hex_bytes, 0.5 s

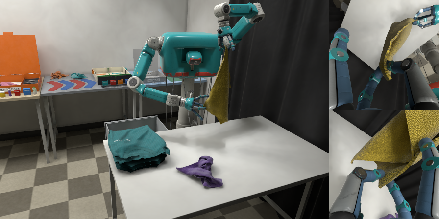R 268 564 1397, 97 13 -22, -22 -4 -98, 1, tips 0 -8 120, 75 0 122, 0 7 120, -82 0 119. L 361 208 1409, 21 97 -13, -95 17 -28, 0, tips 0 6 119, 76 0 122, 0 -6 120, -83 0 119. Base. Camera 1615, 1 39 92, 100 -3 0

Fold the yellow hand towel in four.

91983E71E8D152F6DCFFF8008008008008008008008008008008008007535418D177D7F0B15FFF800800800800800800800800800800800800800800800
